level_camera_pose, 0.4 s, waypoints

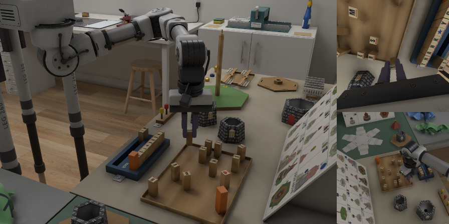R 59 437 778, 1 100 0, -100 1 -2, 15. Camera 495, 0 43 90, 100 0 0
R515609444501600500400501498015

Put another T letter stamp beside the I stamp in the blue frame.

R491597445501600500404501529000
